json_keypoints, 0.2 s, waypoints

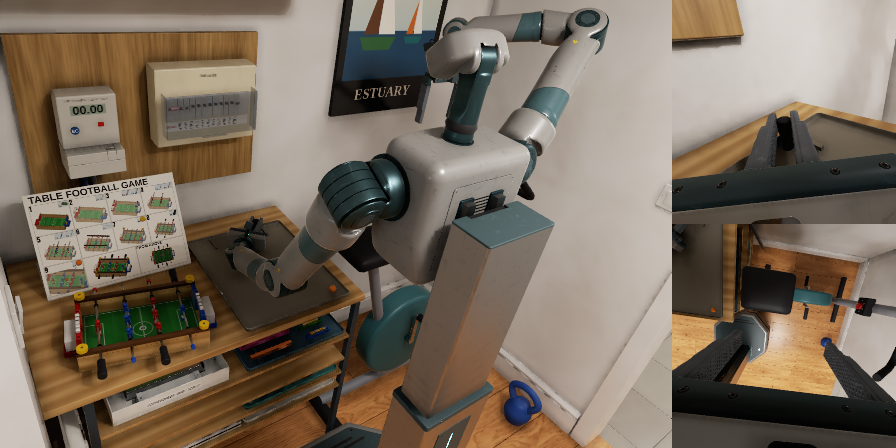R 461 -388 1376, 0 0 -100, 0 -100 0, 128. L 796 39 888, 76 -64 -10, -65 -76 0, 20. Base. Camera -569 806 1903, 65 -54 -53, -57 -81 14
{"right": {"points": [461.8, -388.6, 1496.1, 461.4, -314.3, 1376.3, 461.5, -462.3, 1375.9]}, "left": {"points": [704.7, 116.1, 900.4, 782.7, 23.5, 888.1, 808.8, 54.3, 888.2]}, "base": [0.0, 0.0, 0.000]}

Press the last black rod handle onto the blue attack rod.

{"right": {"points": [461.8, -389.1, 1495.9, 461.6, -314.9, 1376.0, 461.7, -462.9, 1375.8]}, "left": {"points": [706.1, 116.6, 900.9, 789.8, 30.9, 888.5, 803.1, 46.3, 888.5]}, "base": [-0.2, 0.0, 0.000]}
